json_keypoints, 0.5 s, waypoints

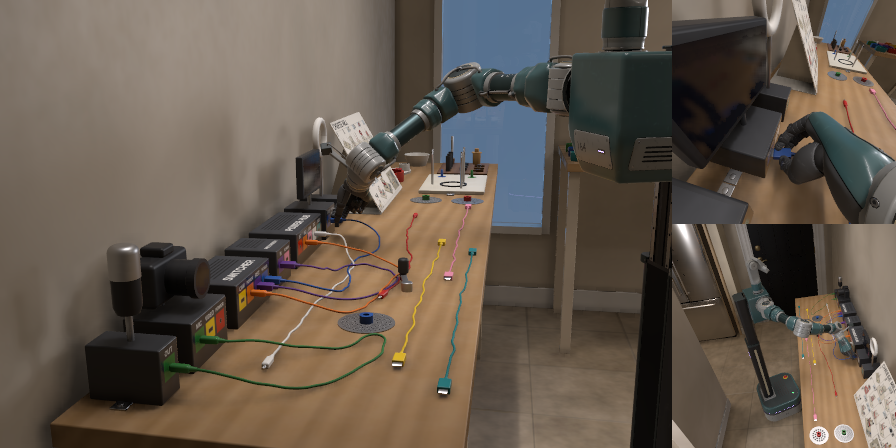R 501 -543 56, 43 -23 -87, -40 -91 4, 8, tips 8 41 121, 24 59 125, 3 69 130, -10 43 56, -22 41 51. Base. Camera 708 1234 454, -11 -97 -23, -99 12 -2
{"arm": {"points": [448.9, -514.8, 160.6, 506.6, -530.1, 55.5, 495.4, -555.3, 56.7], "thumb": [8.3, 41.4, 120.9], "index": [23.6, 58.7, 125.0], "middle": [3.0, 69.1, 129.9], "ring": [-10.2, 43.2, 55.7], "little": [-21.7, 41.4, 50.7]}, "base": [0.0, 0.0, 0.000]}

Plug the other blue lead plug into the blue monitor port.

{"arm": {"points": [452.9, -514.2, 158.2, 509.5, -531.4, 53.3, 501.6, -549.7, 53.9], "thumb": [23.2, 67.0, 107.8], "index": [17.2, 53.5, 123.0], "middle": [3.8, 54.7, 125.3], "ring": [-10.3, 43.5, 55.5], "little": [-21.1, 40.9, 51.3]}, "base": [0.1, 0.0, 0.001]}
